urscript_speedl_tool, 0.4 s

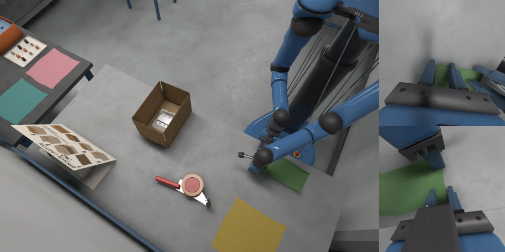R 330 1219 421, -27 83 -49, -82 7 57, 31. L 273 1224 344, -1 100 9, 51 -8 86, 35. Base. Camera 1239, -4 90 43, 100 5 0

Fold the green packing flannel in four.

speedl(in_tool([0.000, -0.011, 0.004, 0.05, 0.00, 0.01]), a=5) # right
rq_move(215) # right
speedl(in_tool([-0.001, 0.013, 0.000, -0.04, 0.00, 0.00]), a=5) # left
rq_move(214) # left
set_base([0.000, 0.000, 0.000])
